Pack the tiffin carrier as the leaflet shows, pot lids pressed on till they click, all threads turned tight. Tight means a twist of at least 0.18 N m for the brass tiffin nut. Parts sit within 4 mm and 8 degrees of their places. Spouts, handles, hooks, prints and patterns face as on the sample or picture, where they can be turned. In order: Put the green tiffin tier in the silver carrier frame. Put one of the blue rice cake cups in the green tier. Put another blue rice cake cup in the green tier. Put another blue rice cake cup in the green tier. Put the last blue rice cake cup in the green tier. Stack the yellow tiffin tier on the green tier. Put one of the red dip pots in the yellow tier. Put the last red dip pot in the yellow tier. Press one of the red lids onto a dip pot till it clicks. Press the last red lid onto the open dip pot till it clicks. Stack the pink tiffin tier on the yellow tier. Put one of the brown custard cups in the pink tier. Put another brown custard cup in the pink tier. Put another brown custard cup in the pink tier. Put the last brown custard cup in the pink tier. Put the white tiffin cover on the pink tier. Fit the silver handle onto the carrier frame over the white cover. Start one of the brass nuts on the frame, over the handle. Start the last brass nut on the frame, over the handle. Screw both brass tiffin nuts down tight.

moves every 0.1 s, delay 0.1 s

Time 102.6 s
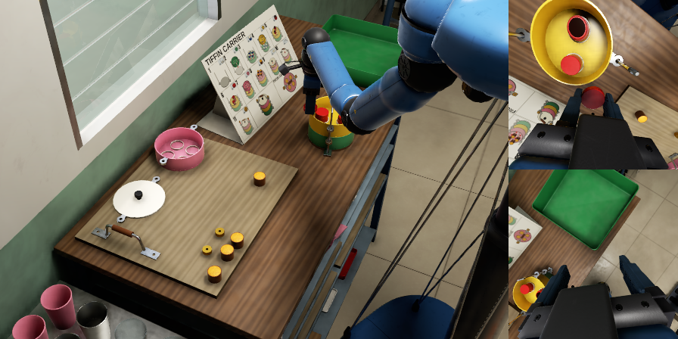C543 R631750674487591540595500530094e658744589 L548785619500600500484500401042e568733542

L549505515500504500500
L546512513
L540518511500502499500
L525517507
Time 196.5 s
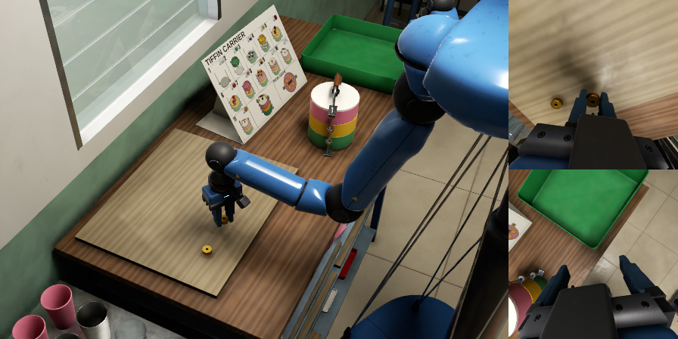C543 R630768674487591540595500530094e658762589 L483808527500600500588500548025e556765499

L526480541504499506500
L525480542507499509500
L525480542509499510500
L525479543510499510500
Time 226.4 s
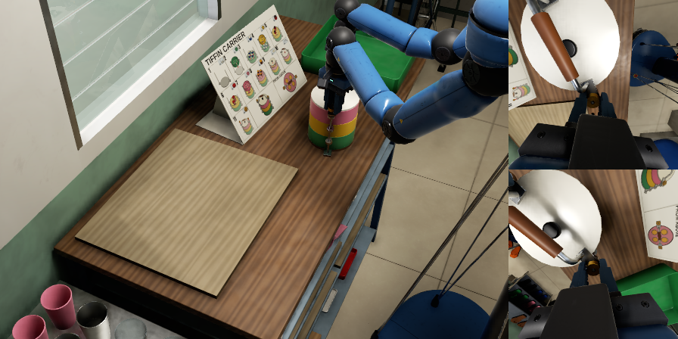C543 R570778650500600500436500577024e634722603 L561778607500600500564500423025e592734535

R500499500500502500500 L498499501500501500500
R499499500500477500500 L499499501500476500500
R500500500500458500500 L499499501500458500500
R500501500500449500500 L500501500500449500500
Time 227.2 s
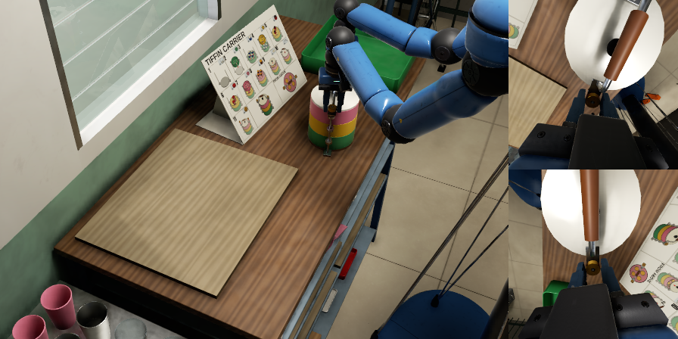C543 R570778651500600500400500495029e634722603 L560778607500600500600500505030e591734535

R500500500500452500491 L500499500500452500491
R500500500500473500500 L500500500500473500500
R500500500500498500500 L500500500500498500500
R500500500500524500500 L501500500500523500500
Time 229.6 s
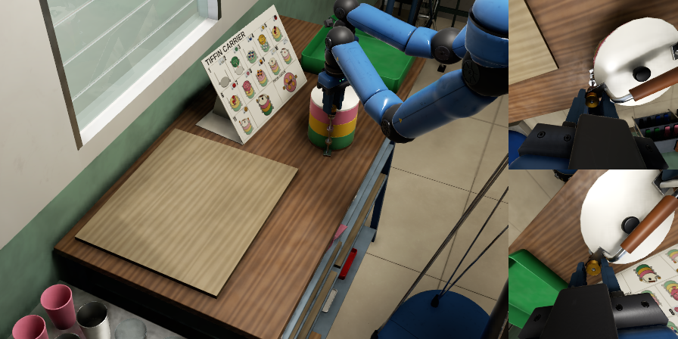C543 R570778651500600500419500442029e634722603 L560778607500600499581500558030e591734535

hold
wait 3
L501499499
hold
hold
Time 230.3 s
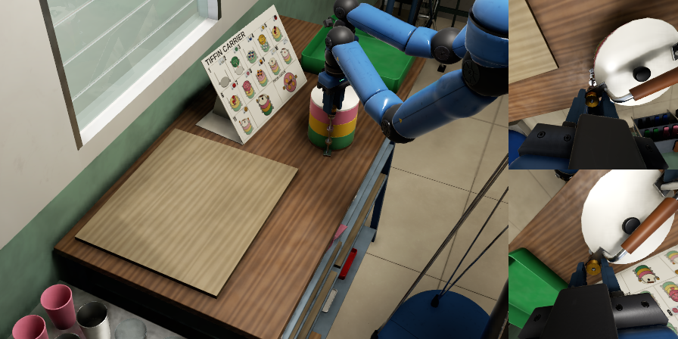C543 R570778651500600500419500441029e634722603 L561778607500600500581500558030e591734535

hold
R500500500500503500491 L500500500500503500491
R500500500500509500500 L500500500500509500500
R500500500500525500500 L500500500500525500500
R500500500500542500500 L500500501500542500500
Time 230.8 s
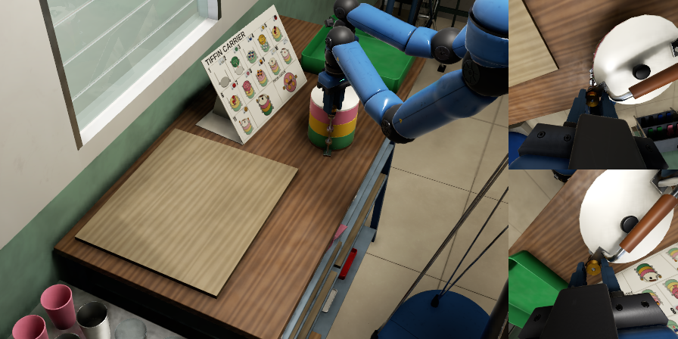C543 R570778651500600500415500447029e634722603 L560778607500600499585500553025e591734535

R500500499500550500500 L500500501500550500500
R500500499500553500500 L500500501500553500495
R500500499500554500495 L500500501500554500500
R500500499500554500500 L500500501500554500500
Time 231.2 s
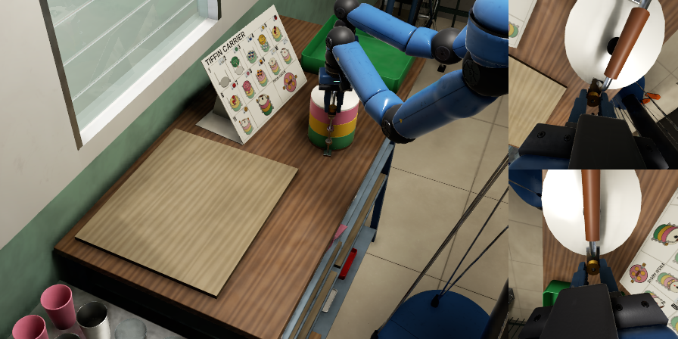C543 R570778651500600500401500516025e634722603 L561778607500600499599500484025e591734535

R500500499500554500500 L500500501500554500500
R499500500500549500510 L500500501500549500510
R499500500500527500505 L500500501500527499505
R499500500500502500500 L500500501500502499500
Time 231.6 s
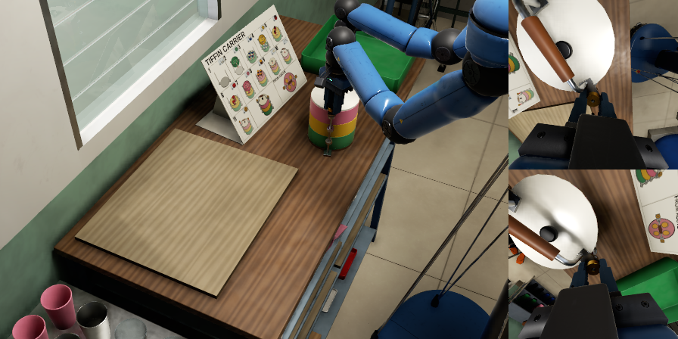C543 R571778651500600500443500582025e634722603 L561778607499600500557500418025e592734535

R499500500500476500500 L500500501500476500500
R499500500500457500500 L499500500500458500500
R500500500500449500500 L500500500500449500500
R500500500500447500500 L500500499500446500500
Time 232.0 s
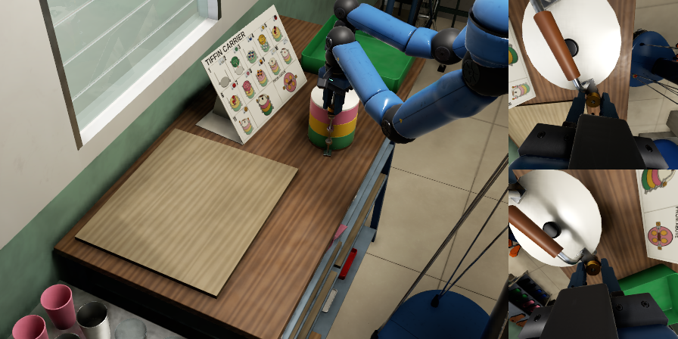C543 R570778651500600500422500562030e634722603 L561778607500600500578500437030e591734535

R501499500500446500500 L500499499500446500500
R501499500500446500500 L500499500500446500500
R500500500500447500500 L500500500500447500500
R500501500500451500491 L500500500500452500491
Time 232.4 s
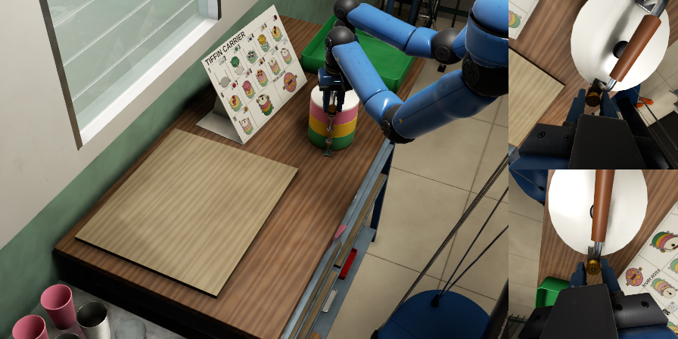C543 R570778651500600500400500495030e634722603 L560778607500600500600500505030e591734535

R500500500500473500500 L500500500500473500500
R500500499500499500500 L500500500500498500500
R500499499500524500500 L501500500500523500500
R500500500500542500500 L501500500500542500500
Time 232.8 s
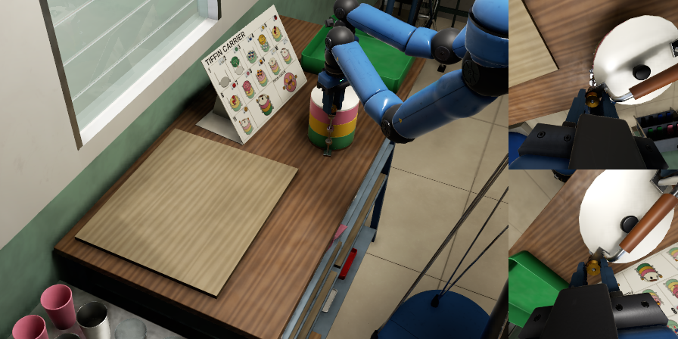C543 R570778651500600500415500447025e634722603 L560778607500600500585500553026e591734535

R500500500500550500500 L501500500500551500500
R500499500500553501495 L500500500500554500500
R500499500500554500500 L500500500500554500495
R500499500500555500500 L500500500500554500500
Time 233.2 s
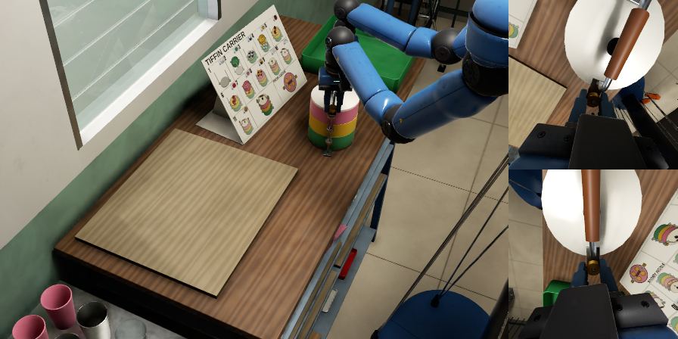C543 R570778651500600500401500516025e634722603 L561778607500600500599500484025e591734535

R500499500500554500500 L500500500500554500500
R499499500500548500510 L500500500500549500510
R499499500500527500505 L499499500500527500505
R499499500500502500500 L499499500500501500500
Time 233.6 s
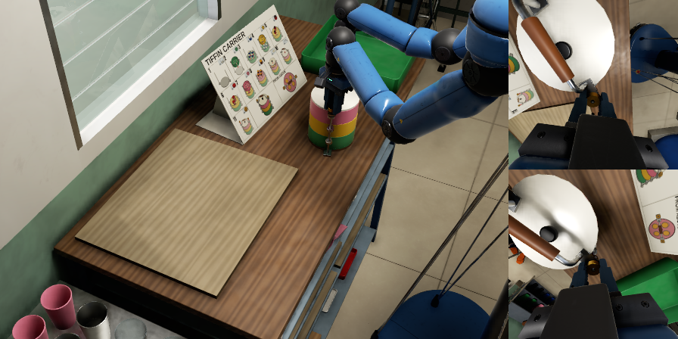C543 R570778650500600500442500582025e634722603 L561778607500600500557500418025e592734535

R499499500500477500500 L499499501500476500500
R500500500500458500500 L500500500500458500500
R501501499500449500500 L500501499500450500500
R501500499500447500500 L501500499500447500500
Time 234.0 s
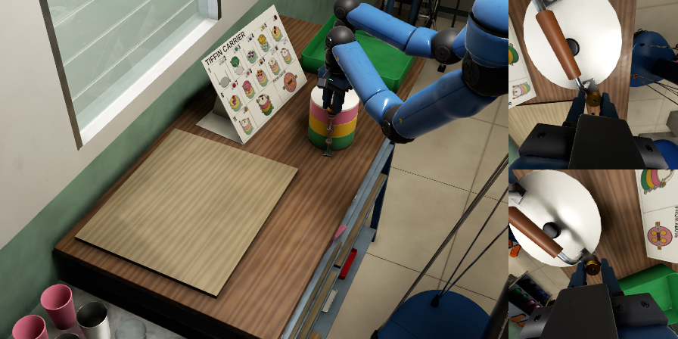C543 R570778651500600500422500562030e634722603 L560778607500600500578500438030e591734535

R500500500500446500500 L501500500500446500500
R500500500500445500500 L500500500500446500500
R500500500500446500500 L500500500500446500500
R500500500500452500491 L500500500500451500491
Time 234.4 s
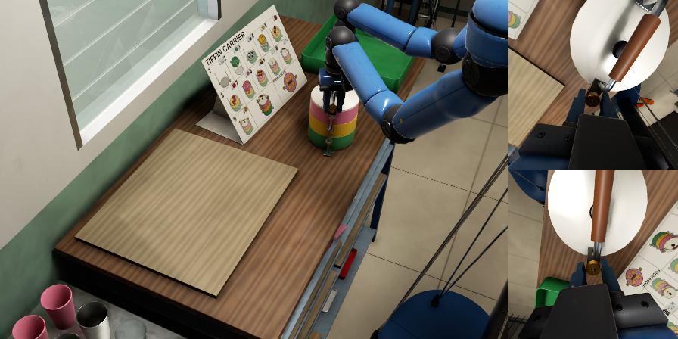C543 R570778650500600500400500495030e634722603 L561778607500600500600500504030e591734535

R500500500500473500500 L500500500500473500500
R500500500500498500500 L500499500500499500500
R500499500500524500500 L500499500500524500500
R500499500500542500500 L501500500500542500500
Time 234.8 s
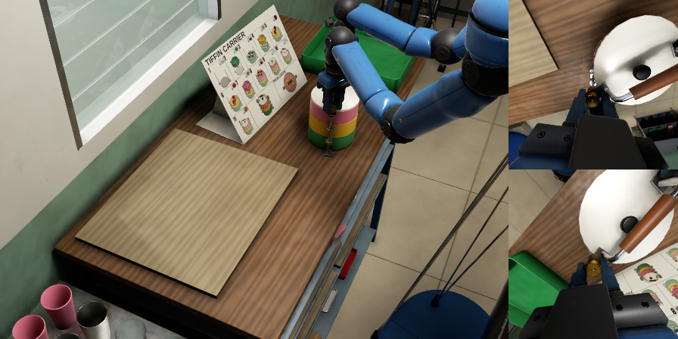C543 R570778651500600500416500446025e634722603 L560778607500600499585501553025e591734535

R500499500500551500500 L500500500500550500500
R500499500500553500495 L500500500500553500495
R500499500500554500500 L500500500500555500500
R500499500500554500500 L500499500500554500500
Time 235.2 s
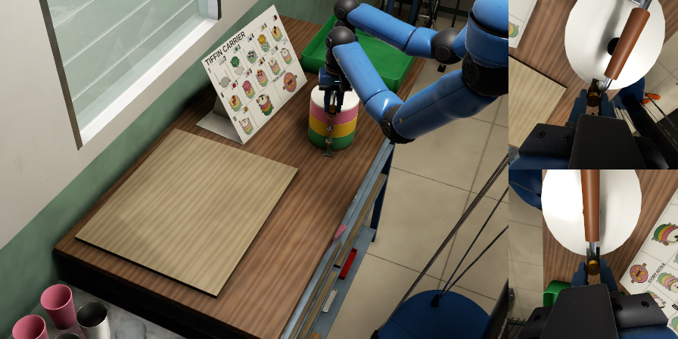C543 R570778651500600500401500516025e634722603 L561778607499600500599500484025e592734535

R500499500500554500500 L500499500500553500500
R500499500500549500510 L500499500500549500510
R499499500500527500505 L499499500500527500505
R499499500500502500500 L499499501500502500500
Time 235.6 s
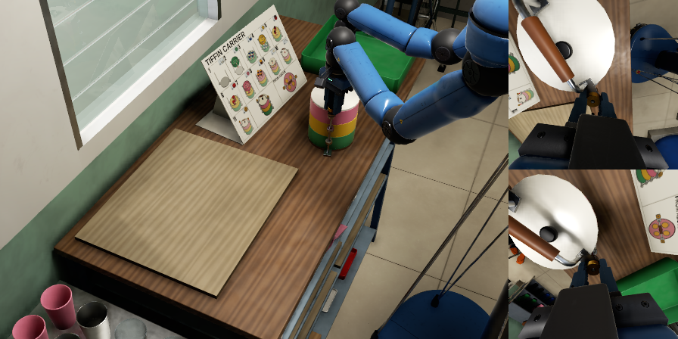C543 R570778650500600500443500582025e634722603 L561778607499600500557500418025e592734534

R499499500500477500500 L499499501500477500500
R500500500500458500500 L499499501500458500500
R500501500500449500500 L500501500500449499500
R501501500500446500500 L501501499500446500500
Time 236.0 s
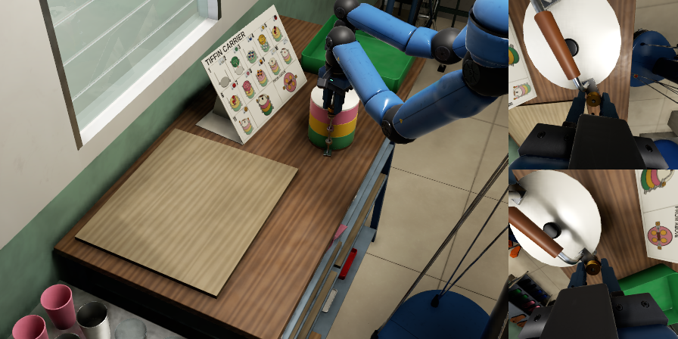C543 R570778651500600500422500563030e634722603 L560778607499600500578501437030e591734535

R501500499500446500500 L501500499500446500500
R501499499500446500500 L501499500500446500500
R500499500500446500500 L500499500500446500500
R500500500500451500500 L500500500500451500500
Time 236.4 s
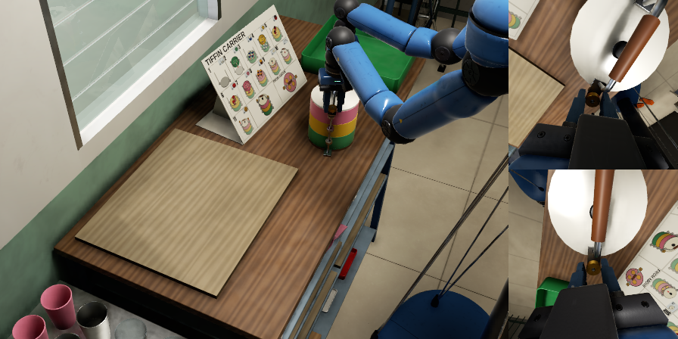C543 R570778651500600500400500496030e634722603 L561778607500600500600500504030e591734535

R500500500500470500500 L500501500500470500500
L500500500500490500500
R500500500
R500500500500500500500
